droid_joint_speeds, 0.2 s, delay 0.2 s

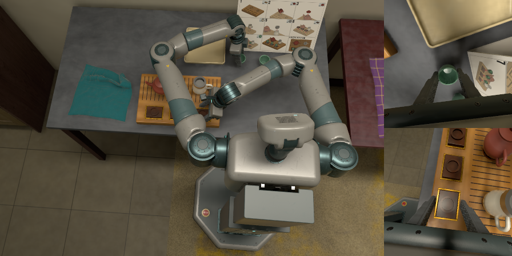R joints 83 -9 -90 117 70 -74 36, 319 257 856, -1 41 -91, 100 2 0, 69. L joints 86 30 -89 94 -87 79 -37, 629 88 834, -3 -21 -98, 99 -17 0, 51. Torso joints 609. Base. Camera -226 232 2264, 32 4 -95, 8 -100 -2

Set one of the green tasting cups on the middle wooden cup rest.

[0.15, 0.17, 0.17, 0.13, 0.25, -0.08, -0.07, 0.46, 0.00, 0.00, 0.00, 0.00, 0.00, 0.00, 0.00, 0.71, 0.000, 0.000, 0.000, 0.00]
